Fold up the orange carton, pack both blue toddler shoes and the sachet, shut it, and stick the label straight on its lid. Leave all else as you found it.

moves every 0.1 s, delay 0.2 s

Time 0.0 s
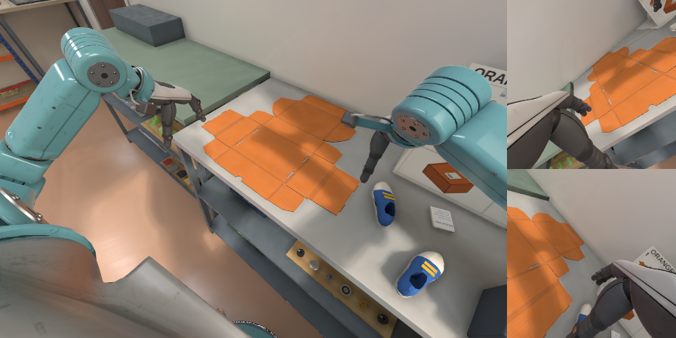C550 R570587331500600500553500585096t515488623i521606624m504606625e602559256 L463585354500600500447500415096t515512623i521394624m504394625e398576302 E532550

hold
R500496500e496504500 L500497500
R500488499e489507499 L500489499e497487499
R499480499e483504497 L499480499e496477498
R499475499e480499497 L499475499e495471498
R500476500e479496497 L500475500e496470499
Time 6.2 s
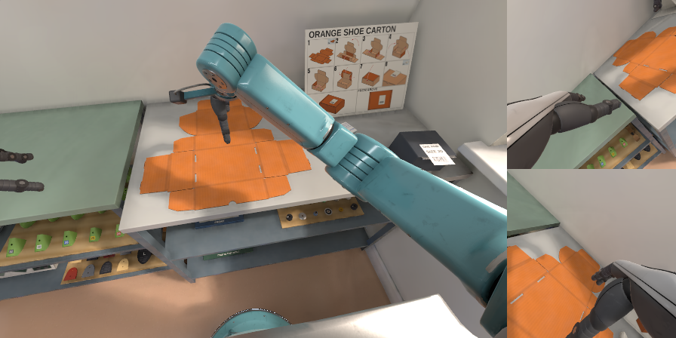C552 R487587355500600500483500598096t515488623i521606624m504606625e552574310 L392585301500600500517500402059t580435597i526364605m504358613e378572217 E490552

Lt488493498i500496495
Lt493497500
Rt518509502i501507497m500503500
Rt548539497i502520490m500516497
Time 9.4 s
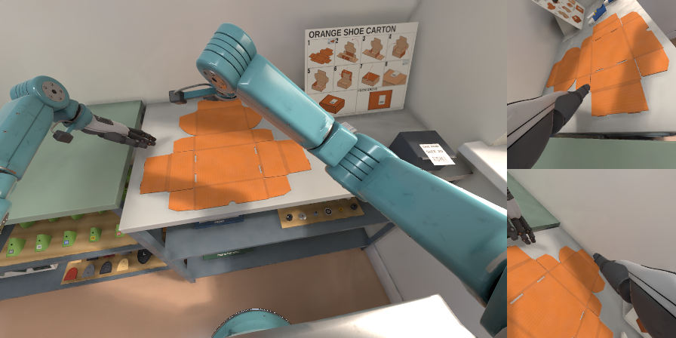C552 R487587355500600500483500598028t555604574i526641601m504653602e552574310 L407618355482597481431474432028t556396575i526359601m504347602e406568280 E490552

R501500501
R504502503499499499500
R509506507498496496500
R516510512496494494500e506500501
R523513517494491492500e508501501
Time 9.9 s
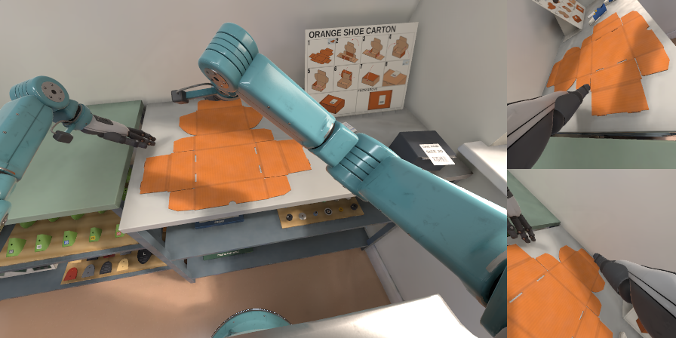C552 R489587356501600499481501598028t555604574i526641600m504653602e552574310 L407618355482597482432474432028t556396575i526359601m504347602e406569280 E490552

R530517520492488491500e511500501
R536519522491486491500e514499502
R542521523490484492500e516499502
R546522524490482493500e517500502
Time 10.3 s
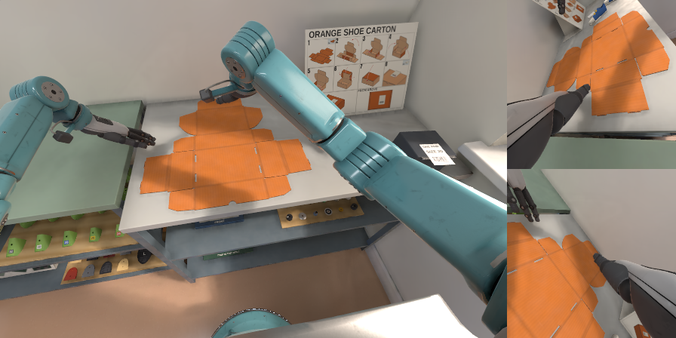C552 R499593363514599491468513594028t555604574i526641600m504653602e556574310 L407619355482597482432474432028t556396575i526359601m504347602e406569279 E490552

R550523523490480495500e518499502
R552523521491479497500e519499501
R553523518492479499500e520498500
R552522516494480501500e520498500
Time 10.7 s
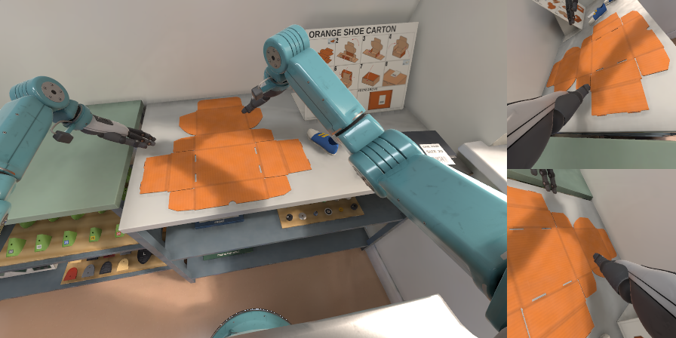C552 R517601371525595482450529581028t555604574i526641600m504653602e563573311 L407618355482597482432474432028t556396575i526359601m504347602e406569279 E490552

R549521514496481503500e519498500
R545519511498482505500e518498499
R540517508499484505500e516498499
R535515506501486505500e514499499
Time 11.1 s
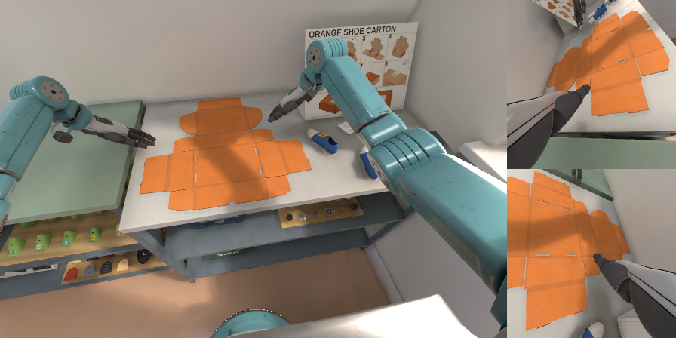C552 R541611379529594482426534558028t555604574i526641600m504653602e571572311 L407618355482597482432474432028t556396575i526359601m504347602e405569279 E490552

R529512505501489504500e511498498
R522509503501492504500e508499499
R514506502501495503500e505499499
R507503501501497501500
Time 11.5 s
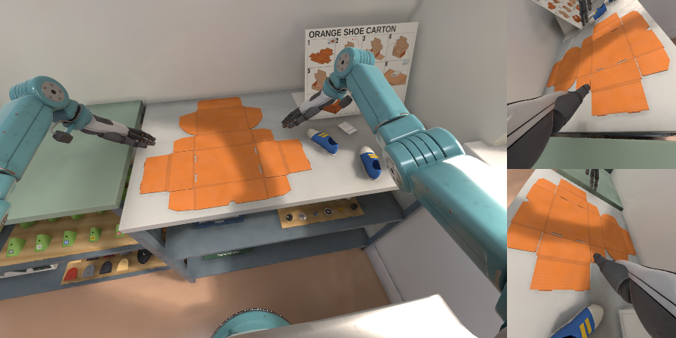C552 R555617381525596487414528543028t555604574i526641600m504653602e577572311 L407618355482597482432474432028t556396575i526359601m504347602e405569279 E490552

hold
R500500500
hold
hold
R500511500 L500512501
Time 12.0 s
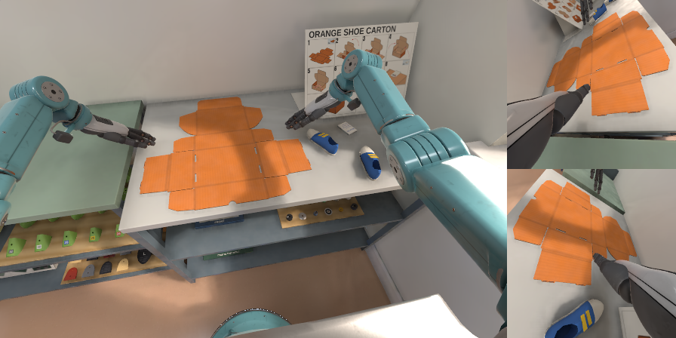C552 R558619382524597489412526540028t555604574i526641600m504653602e578571311 L407618355482597482432474432028t556396575i526359601m504347602e405569279 E490552

R500522501 L500522501500499500500
R500525500500501500500 L500525500
R500519499 L500519499
R501515497 L501515498
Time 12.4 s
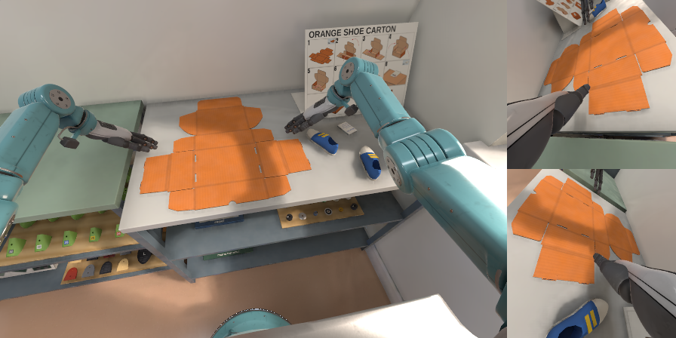C552 R557624382523597489412526540028t555604574i526641600m504653602e577572311 L407624355482597481432474431028t556396575i526359601m504347602e407570280 E490552

R501512496 L501512496
R502508487 L501508487
R502503478 L502503478
R503500472 L502500471
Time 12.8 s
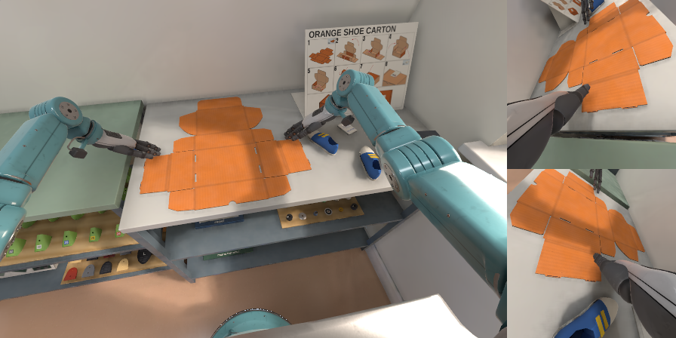C552 R558630380523597489413526541028t555604574i526641600m504653602e577575309 L407630353482597481432474431028t556396575i526359601m504347602e408572279 E490552

R503500470m501500500 L503500470
R502500470 L503501471
R502500471 L503500471m501501501
R503500471 L502500471
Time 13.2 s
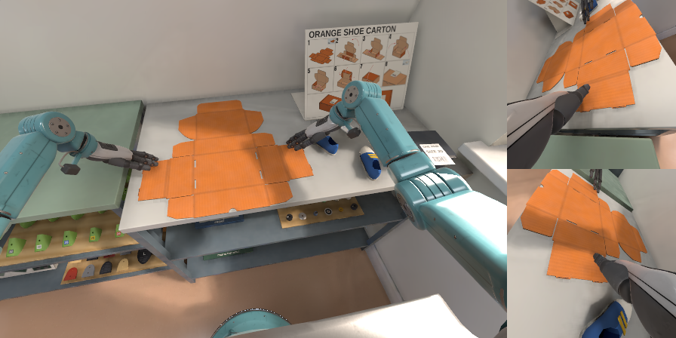C552 R559631369523597489413526541029t555604574i526641600m504654602e585585300 L409631342482597482432474431029t556396575i526359601m504346601e400580267 E490552

R503500471 L502500471m501501502
R502500471 L503500471m501500501
R502501471 L503501471
R502501473 L502501473
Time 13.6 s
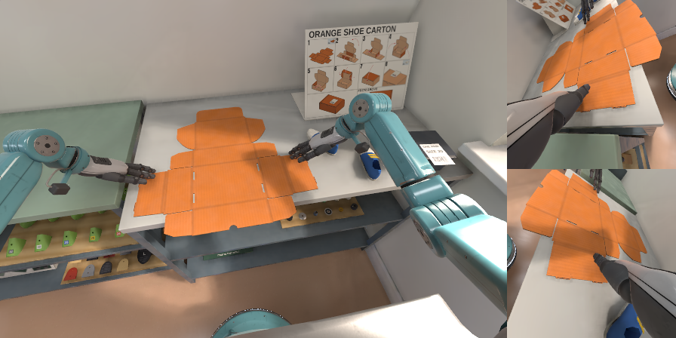C552 R560630357523597489413526541029t555604574i526641600m504654601e593592291 L410630330482597482432474431028t556396575i526359601m504347602e393583255 E490552

R503500476 L502501476
R501500485 L502501486
Rm501499501 L501500495
hold
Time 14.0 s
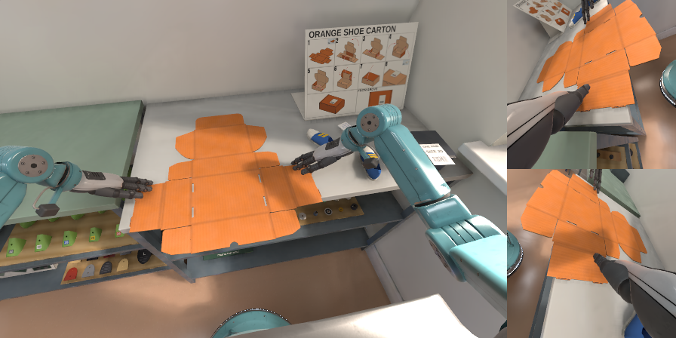C552 R561631346523597489413526541029t555604574i526641600m504654601e599596282 L411631319482597482432474431029t556396575i526359600m504346602e388583245 E490552

hold
hold
R501489500503499506500 L502489510502503498500
R500479496506499513500 L506480521503507496500m500501500
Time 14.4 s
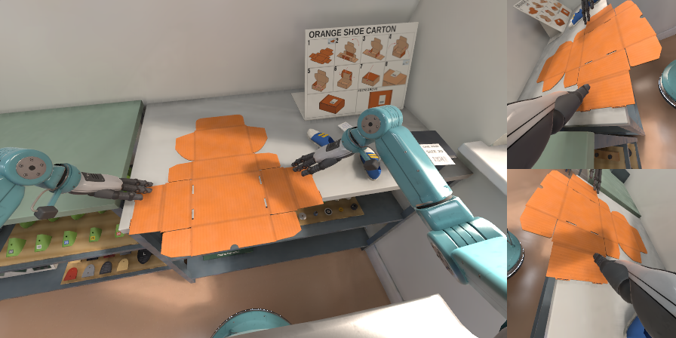C552 R561630346523597489413526541029t555604574i526641600m504653602e599596281 L411631319482597482432474431029t556396575i526359600m505346602e388583244 E490552

R492483480507499515500 L513481528504511494500
R482495463505498513500 L519491531505514493500
R475503454504497512500m499500500 L521499531505516492500
R473505452504497512500 L522502530504516492500
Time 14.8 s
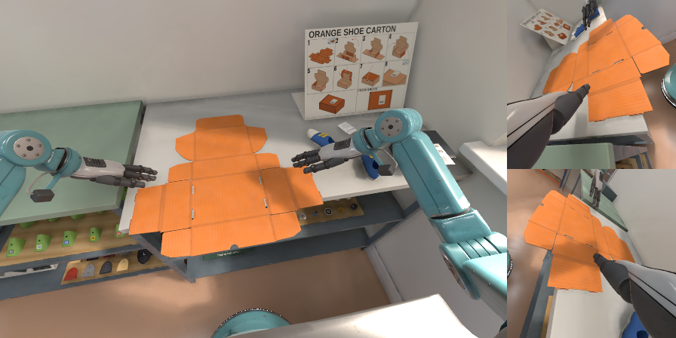C552 R558625340507600497409508541029t555604574i526641600m505653602e602597275 L415624328487598488423482438028t556396575i526359600m505347602e390582250 E490552

R474505452505497512500e497515449 L523503529504516493500
R474505452505497512500e494512447 L523504529505516493500
R474505452504496512500e493508446 L523506529505516493500
R474506452504496512500e492504446 L522508528504516493500
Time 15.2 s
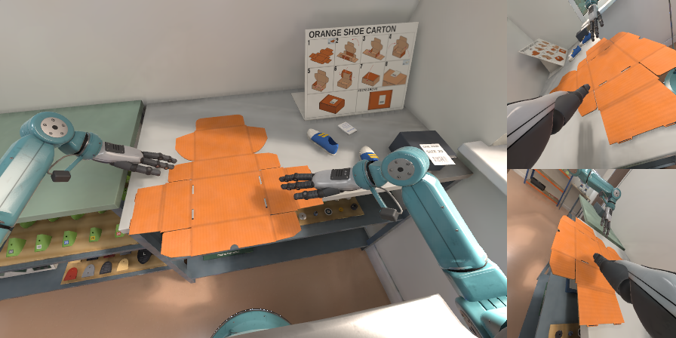C552 R546626321490599504408489537029t555604574i526641600m504653602e604604255 L424625341496600496410495458028t556396575i526359600m505347602e399582264 E490552

R474509453504497512500e490500444 L518516521503512495500
R474512454504498512500e489495442 L512524513502507498500
R475518455504498513500e487491444 L506525505502503500500
R477525458505498513500e487487448 L502521501
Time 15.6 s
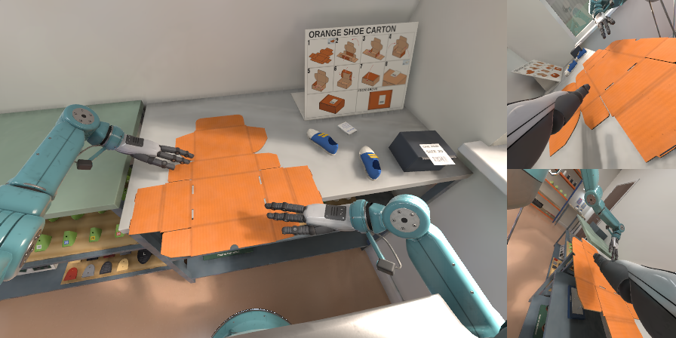C552 R535630301473596509410471531029t555604574i526642600m504653602e600606232 L433631351505600501403505476028t556396575i526359600m505347602e411578278 E490552

R478532461505499513500e487486456 L499520499501499502500
R479537465504500512500e486489467 L498516499501498502500
R481543473503500511500e483497482 L499511498501498501500m500501502
R481545485503499508500e480506497 Lm499501502
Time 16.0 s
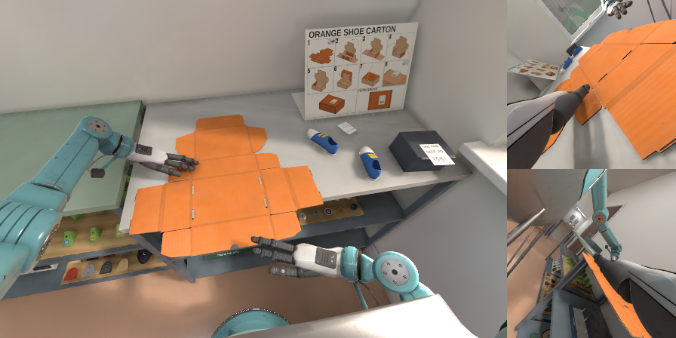C552 R524640284455588515416453527029t555604574i526642600m504653602e595601210 L434639352504600503403505477029t556396575i526359600m505346601e416578281 E490552

R475537504502499505500i500501499e484516516 Li501499498m499501502
R469524520e488521529 Li501499498m499503504
R471511526500500501500i501502497e489518530 Li501499498
R476502522i500501498e493513525 Li501499498
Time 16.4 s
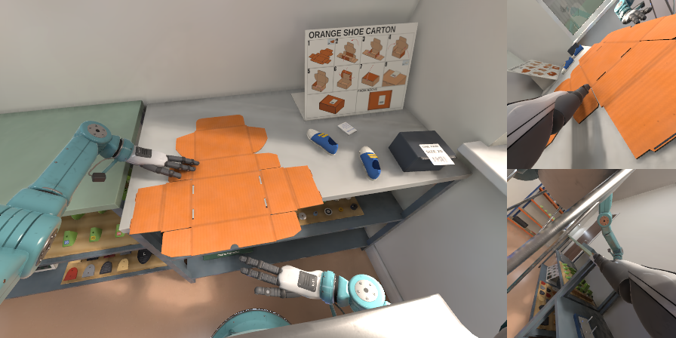C552 R514656281446582518422443525029t555604574i526642599m504653602e587603208 L434640352506600505403507476031t556396575i526357598m505344599e416579280 E490552

R486499513e498507516 Li501499497
Ri500500499 Li501499497m499504505
Ri500501499 Li501499497
Ri500501499 Li501500497m499505506
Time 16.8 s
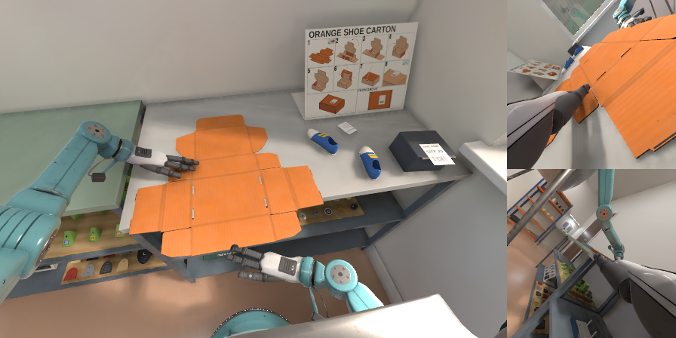C552 R506658288445582518422443526028t555604574i526641601m504653602e584609218 L434640352506600505403507476031t556396575i526357597m505344599e416580279 E490552

L500504500i501499496m499506506
Ri500502498 Li501500497m499506507
Ri501503497
R499492503 Li500501502m499507508
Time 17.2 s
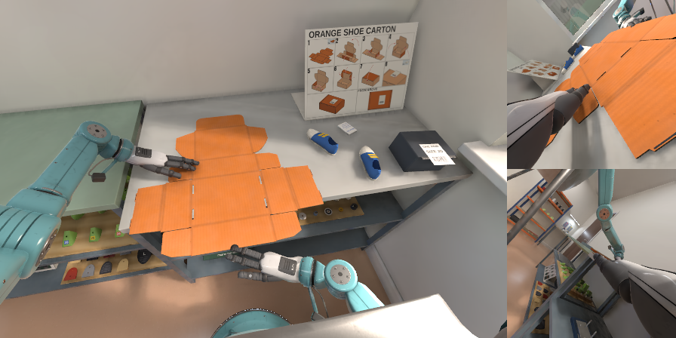C552 R506658288445582518422443526028t555604574i526641600m504653602e584609218 L434640352506600505403507476031t556396575i527356595m505344599e416580279 E490552

R498479506500500499500i500501498 Lm499507507
R498466508 Li499501503
R499458508499500498500i500500499e505499501 Li499501503m499508508
R499454509499500498500i500500499m500501499e500500502 Li500500501m499507508
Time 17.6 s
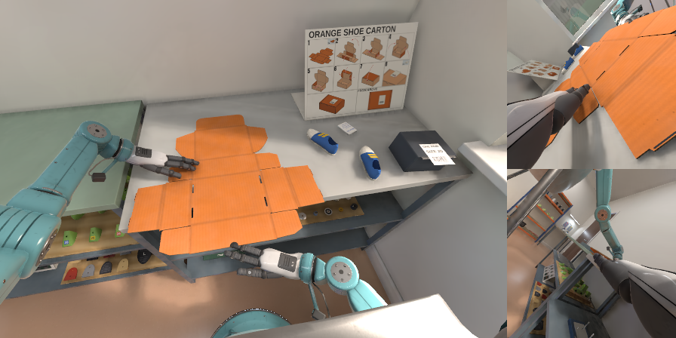C552 R505654289446582518422443525029t555604574i527642599m504653602e585609219 L434640352506600505403507476031t556396575i527357595m505345600e416580279 E490552

R499454511499500498500e497503507 Li500500501m499507508
R498455515499500498500i500501499m501501499e494507515
R497457519499500498500i501504495e491510523 Li500501501m499508509
R497459523499500498500e488511531 Li500501501
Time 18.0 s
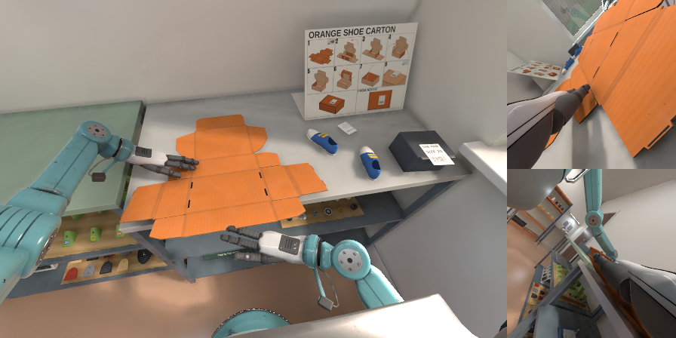C552 R505634294449584517420446526027t555604574i526639603m504653603e586609220 L434640352506600505403507476031t556396575i527355595m504345600e416579280 E490552

R496461527499500498500 Li500502502m499509510
R495464530499500498500i500503496m499502497 Li500501501
R495466533499500498500m498503497e498503556 Li500502502
R495470536499500498500e499498559 Li501500500
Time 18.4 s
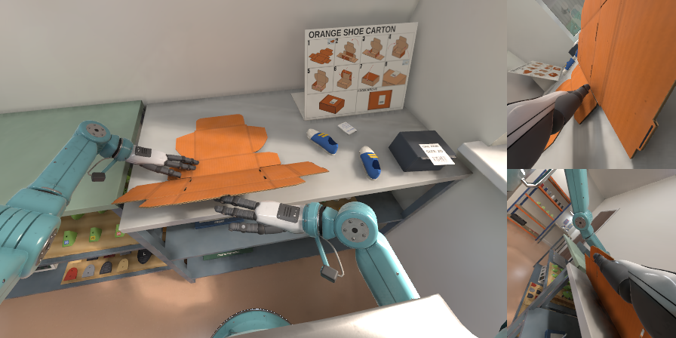C552 R504617303452586516418449526028t555604574i527640601m506652604e582613233 L434639352507600505403508476030t556396575i526356597m504346601e415579280 E490552

R495474539499500498500m498503497
R494477541499501498500m498502497 Li501500499m500508509
R493480543500501498500m498502497 Li500500499
R493485541500500498500 Li500500499
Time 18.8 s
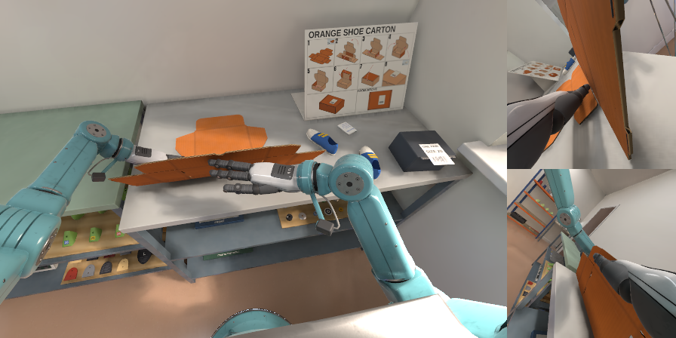C552 R502605318455588514416453527028t555604574i526640601m505654602e579613257 L434640352507600505403508476030t556396575i527356597m504346602e416579280 E490552

R495490535499500498500m498502497 Li500500498m499507507
R498497516m498503495 Li500500497m499508508
R502504489500501501500e501506486 Li500499496m499507507
R505511466501501502500m498504494e508514463 Lt501500499i500498495m499509509
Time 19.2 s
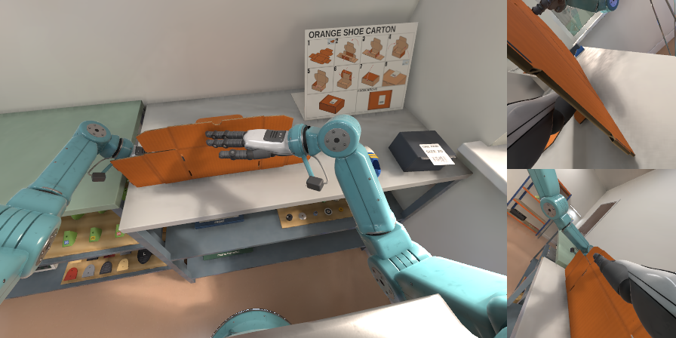C552 R500599333458590514415456527028t555604574i526640601m505652604e575608275 L434640352507600505403508476030t554396575i527357598m505346602e416579280 E490552

R506516455501500503500m498504494e513515450 Li500499499
R507523453501500503500m499504494e516512443 L499496499498500503500i500502503m499510510
R507528455501500503500m499504493 L500481499497502502500i500502504
R506532459501500503500m500503493 L505470494497503501500
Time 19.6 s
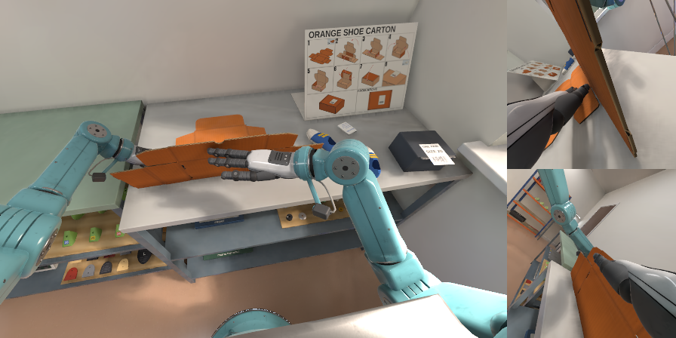C552 R501604319455588515416453527028t555604574i526640601m503653603e577612264 L434640352506600505403507476030t555396574i527355594m504346601e416579280 E490552

R505534464500500503500 L513466484498502499500m501500500
R504537467500500502500m500503493 L519472471499501497500m501493494
R504542471501500502500m501500500e513489456 L524485463500500496500m501492492
R503546474501500503500m501497505e512488463 L526500461500500496500
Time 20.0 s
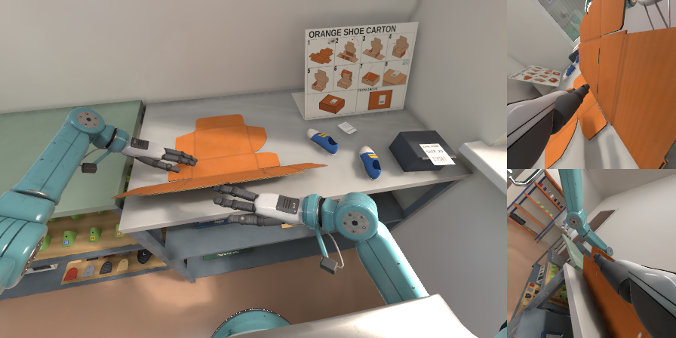C552 R504617303452586516418449527029t555604574i526640601m504655598e585613239 L438628347507600502402507479026t555396574i527357597m504354609e411580276 E490552

R503550478501500503500m501496507e511490474 L523515466500500496500m500497496
R502551482501500502500e509493485 L516524475500500496500m500497496
R501552487501500502500m500500501e504496494 L507528485m500497496
R501550490501500502500e499499499 L501526493
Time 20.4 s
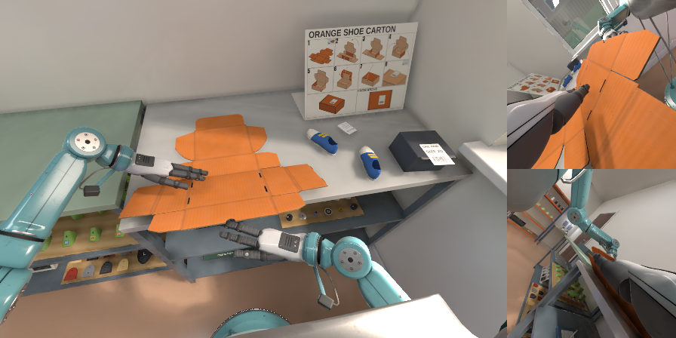C552 R505637292448584517420445526028t555604574i526640601m504653601e590608223 L448629333512599503403512479028t555396574i527357597m504348605e406590262 E490552

R501542491e495502499 L499524498
R501530493500500501500e493503499 L497523500
R500516496 L497523500m500500499
L497521499m499499498
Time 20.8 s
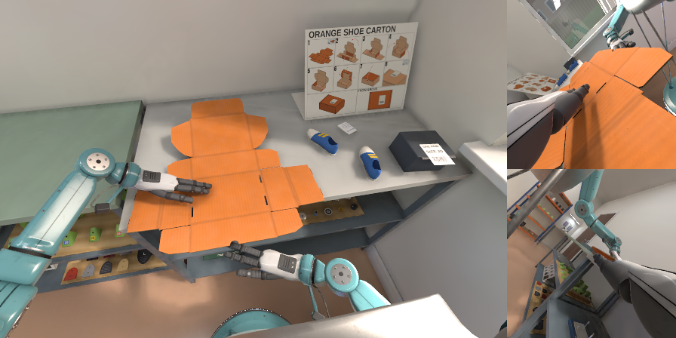C552 R505654289446582518422443526028t555604574i526640601m504654602e590608221 L449639330514599503403514479028t555396574i527357597m505349605e407594257 E490552

L498516498m498500500
Lm498503503
Lm498503503
Lm498504504
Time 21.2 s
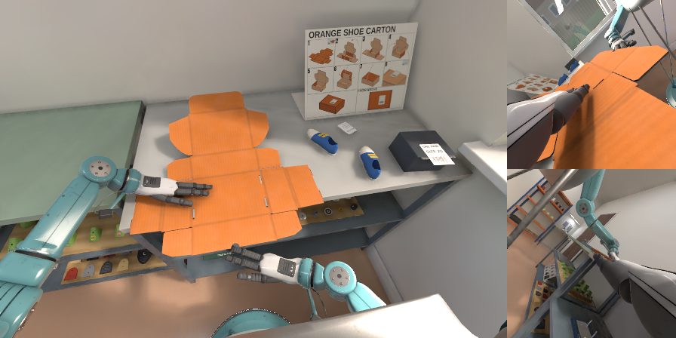C552 R505658288446582518422443526028t555604574i526640601m504654602e589608221 L448644330518598504404518479033t555396574i527354593m505342596e408596257 E490552

Li500504505m498504504
R501493502500499500500 Lm498505505
R502483503 Li500505506m498505505
R501477504500499500500 Li500505507m498506505
R500475505 Li500506507m498505505
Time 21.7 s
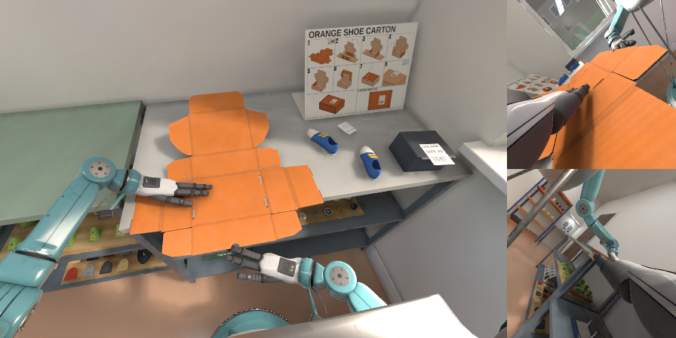C552 R505657288446582518422443525028t555604574i526641601m504654602e590608222 L448644330518598505404519479033t555396574i527353593m505342596e408596257 E490552

R499474508500500499500 Li501507508
R500475510499500496500 Li501509510m499509509
R500475512497500493500 Lm499511511
R501475514496500491500m497503496 L499510499i501509510m499512512
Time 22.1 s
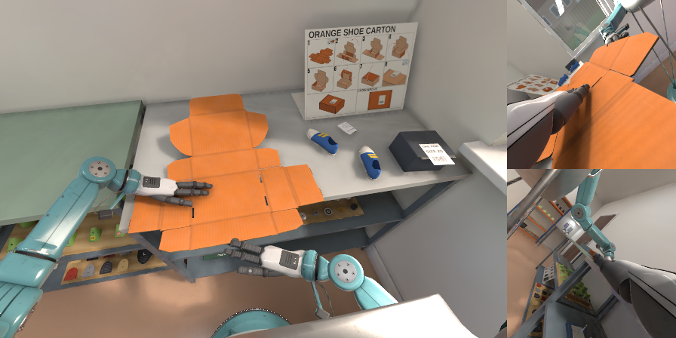C552 R506647289446583517421444524027t555604574i526641601m506651605e593607223 L448644330519598504404519479034t555396574i526352591m504341594e408596257 E490552

R501476516496500489500 Li501509511m499510511
R502477518496501487500m496505494 Li501509510m499509511
R501479520496501487500 Li502509511m499510512
R500480522495501487500m495508491e479511534 Li501511512
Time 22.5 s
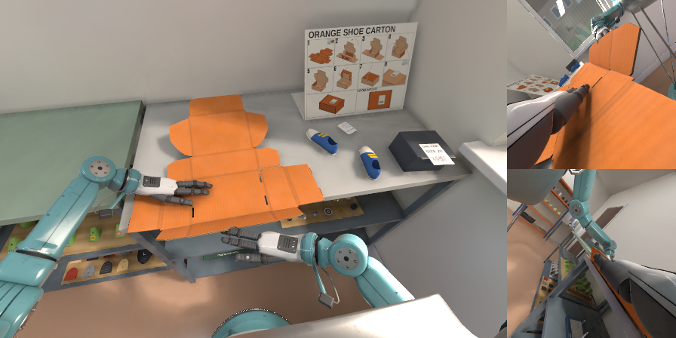C552 R507638294457590513414455526026t555604574i526641601m507649606e592609228 L448644330519598504404520479032t555396574i526354593m504344596e408596257 E490552

R499483524495501486500m494508490 Li501512512m499511513
R498485526495502485500m494508490 Li502511511
R498492526496502487500m493506492 Li502511511m500511513
R497498524497501490500m493505494
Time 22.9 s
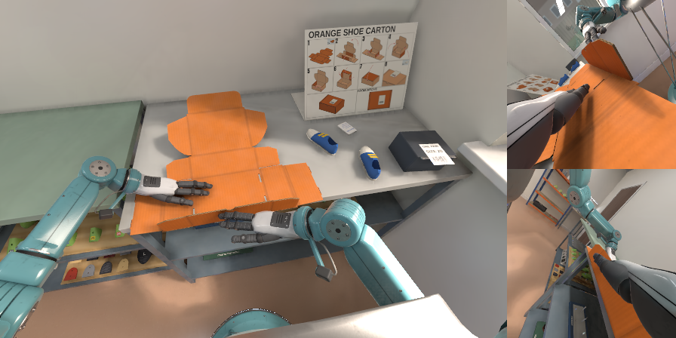C552 R508632300474596508408473527027t555604574i526641601m507651605e584613242 L448644330519598504404519479032t555396574i526355595m504344597e408596257 E490552

R499502508499501498500m493505494 Lm500512513
R502502488502501507500m494503496 Lm499511512
R503506475504501514500m496501499 Li501511511m499512513
R501513473505501517500m497497503e521494445 Lm499513513
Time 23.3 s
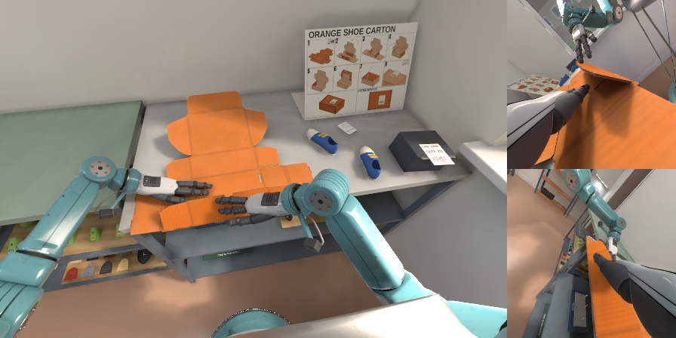C552 R508629308489599504405488529031t555604574i526641600m503659595e579613254 L448644330519598505404520479031t555396574i527356596m505344599e409596257 E490552

R502520475505500518500m498497504e522489447 Lm499513514
R506525477505500518500m499496505 Lm499513514
R522520485503501512500m500497504 Lm499514514
R542510495m503499501
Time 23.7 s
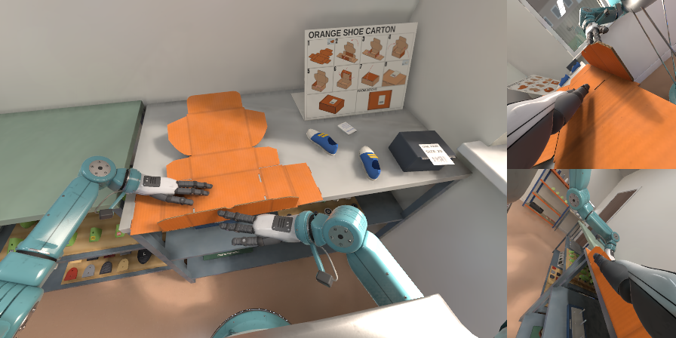C552 R508634298467594511410465527030t555604574i526641600m500656599e588611234 L448644331520598505404520479030t555396574i527357597m504345600e408596257 E490552

R554503501500500500500m504500500e543474494
R556501502499500498500e540472494
R556500504499500497500m502500500e535472497 Li501509509
R556499507499499495500m501500500e532473500 Lm500514513
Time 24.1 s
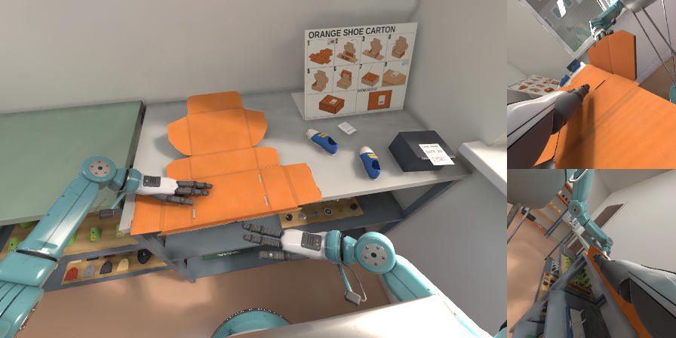C552 R523639294457589514415455527027t555604574i526641600m503651605e605602226 L448644331520598505404520479030t555396574i527357598m504346601e408596257 E490552

R555498511498498493500e528476507 Lm500515514
R553496515497496491500m500500499 Li501509508
R547493524497495489500
R540492535497495488500m500500499 Li501508508
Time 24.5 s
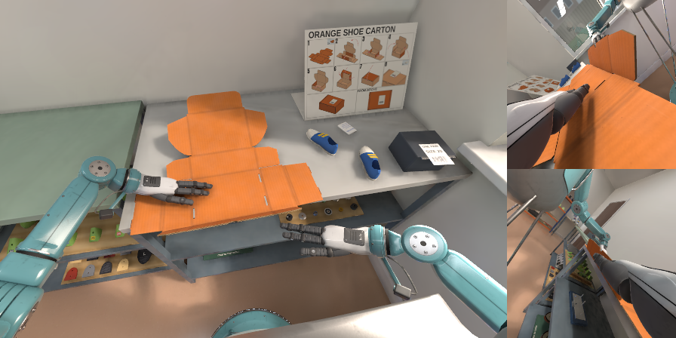C552 R546638297463592512412461526027t555604574i526641600m505650607e618590226 L448643331520598505404520479030t555396574i527357598m504346601e408596257 E490552

R525491546497495488500m500505493 Lm500515514
R510490553497495488500
R500490557497496488500 Lm500516515
R495490558498496488500 Li501508508
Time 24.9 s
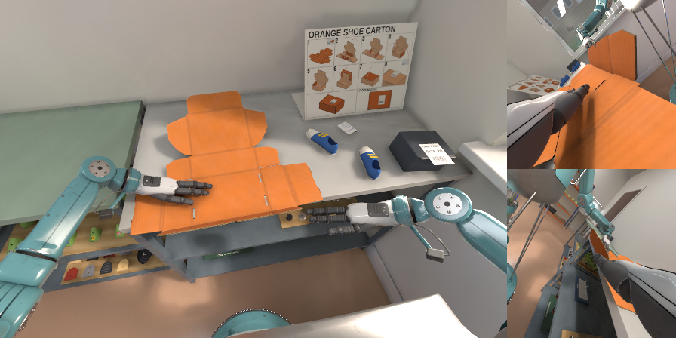C552 R563635310477597506405477520025t555604574i526641600m505647609e626584241 L448643331520598505404520479029t555396574i527357598m504346601e408596257 E490552

R493490558499495489500 Li501508507
R493489558499495490500
R493490551499496491500 Li501507507m499517516
R494491542500497492500m500499500 Li501508508
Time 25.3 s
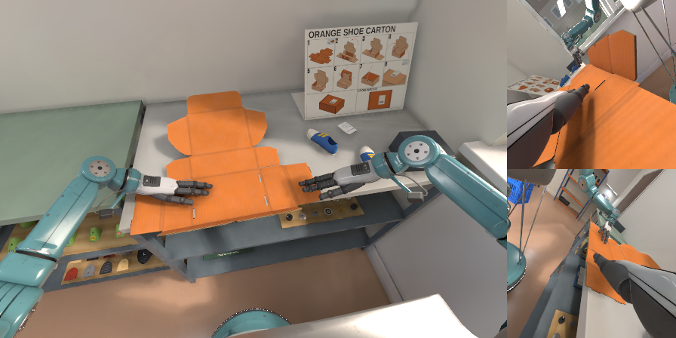C552 R563631333494600501401494514027t555604574i526641600m505650606e620585268 L448643331520598505404520479029t555396574i527357598m504346601e408596257 E490552

R496494526500498495500m500503496 Li501507507
R498497511
Lm500518517
hold
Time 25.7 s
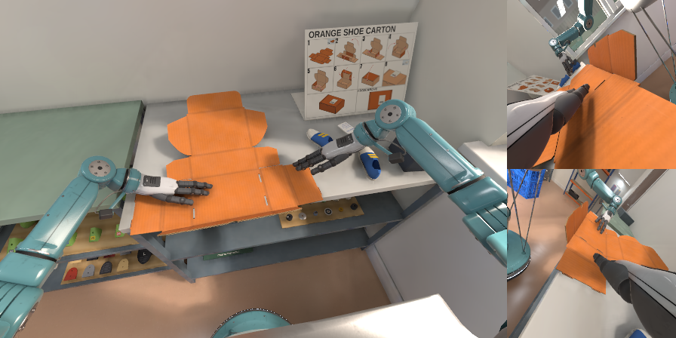C552 R562628350505600499401505509026t555604574i526641600m505648608e609584286 L448643331520598505404520479030t555396574i527357597m504346601e408596257 E490552

hold
Li501507507
Lm500519517
R500501502
Li501506507
hold
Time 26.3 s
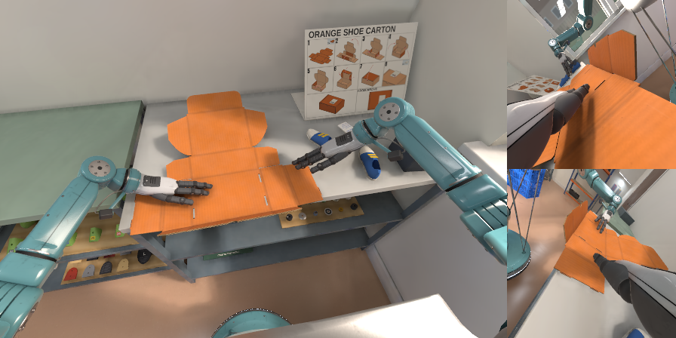C552 R562628350505600499401505509027t555604574i526641600m505650606e609584286 L448643331520598505404520479029t555396574i527358598m504346601e408596257 E490552

R499501501
Li501505506m499519517
hold
R498501505501500499500 Lm500520517
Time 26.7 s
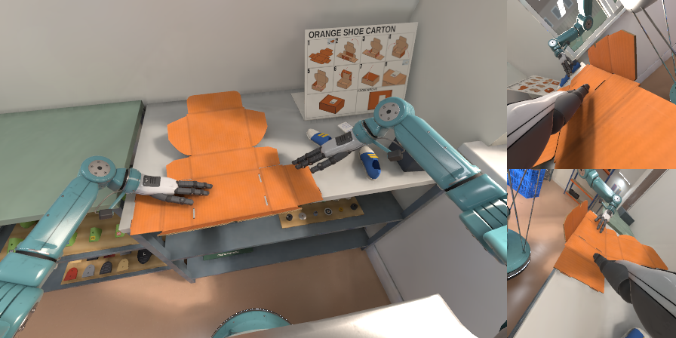C552 R562628351505600499401505509027t555604574i526641600m505650606e609584287 L448643331520598505404521479029t555396574i527357598m504346601e408596257 E490552

R494504517501499498500 Li501505505
R489507531501498497500i500500499 Lm500520517
R485508539502498497500
R484509541503498497500 L496513497m500519517
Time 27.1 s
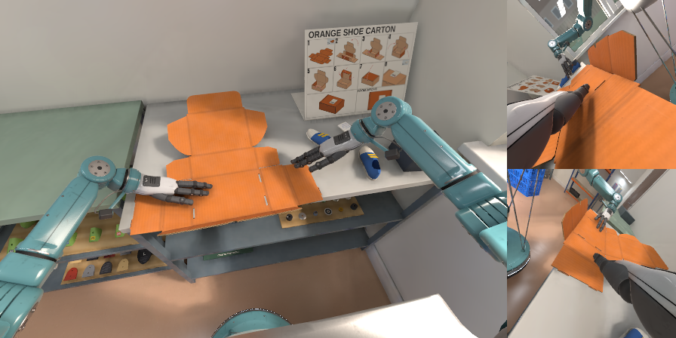C552 R561629353506600500401506509027t555604574i526641600m505650606e606584289 L448643331520598505404521479029t555396574i527358599m504347602e408596257 E490552

R483510541503497497500i501504495 Li501504503
R481510537502497499500 Li502503502
R478512524502497504500 Li502503502
R477512509502497509500 Li502503502
